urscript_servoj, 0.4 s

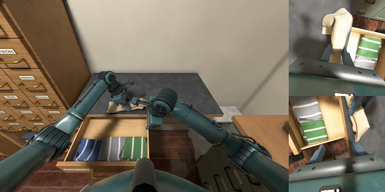R joints 41 18 -53 113 34 -97 -29, 446 -17 943, 36 23 -90, 93 0 37, 80. L joints 47 13 -34 70 52 -90 -62, 571 86 899, 8 -39 -92, -100 0 -9, 33. Torso joints 445. Base. Head 0 42. Camera 113 0 1379, 74 0 -67, 0 -100 0
servoj([0.7198, 0.3177, -0.9290, 1.9675, 0.5987, -1.6880, -0.4996]) # right
rq_move(69) # right
servoj([0.8261, 0.2249, -0.5867, 1.2167, 0.9021, -1.5760, -1.0871]) # left
rq_move(179) # left
set_torso([0.445])
set_base([0.000, 0.000, 0.0000])
set_head([0.0011, 0.7346])

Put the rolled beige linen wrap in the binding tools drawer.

servoj([0.7822, 0.2957, -0.8373, 1.7730, 0.7645, -1.6359, -0.6286]) # right
servoj([0.8374, 0.2114, -0.5824, 1.1506, 0.9110, -1.5486, -1.1255]) # left
rq_move(186) # left
set_base([0.000, 0.000, 0.0001])
